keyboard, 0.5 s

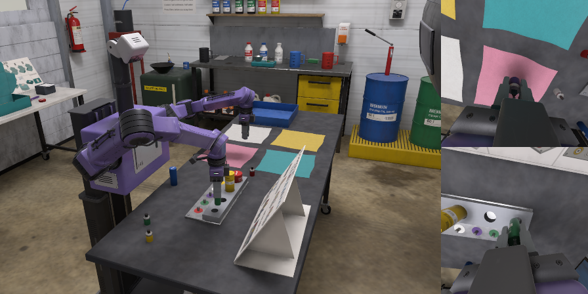R -26 707 1187, 0 100 0, -2 0 -100, 24. L 116 699 1745, 0 100 1, -29 1 -96, 23. Base. Camera 817, -1 40 92, 100 2 0

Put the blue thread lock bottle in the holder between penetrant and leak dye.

R> a6 f12 s3 x10 L> d9 r10 s47 e3 x23
